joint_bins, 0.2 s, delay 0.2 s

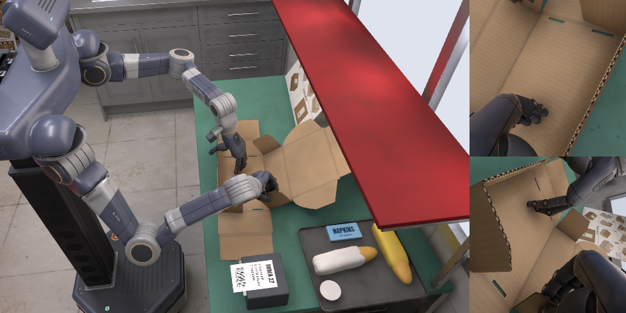R joints 35 43 -37 80 60 -80 -87, 594 -185 68, 52 -2 -86, 5 100 0, 0, tips 11 39 124, 20 51 124, 4 51 125, -12 50 121, -28 50 109. L joints 14 77 -86 76 72 -82 30, 479 13 42, -41 24 -88, -75 46 47, 96, tips 15 8 123, 22 -104 125, 4 -101 125, -12 -106 122, -28 -105 102. Torso joints 581. Base. Camera 424 -879 982, 7 69 -72, 99 -12 -1

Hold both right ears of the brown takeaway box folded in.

140 102 125 142 121 142 104 0 129 128 128 128 128 128 128 128 128 128 129 128 128 127 127 128 128 128 127 128 128 128 255 128 128 128 127 129 128 129 127 128 128 128 128 128 128 128 128 128 128 128
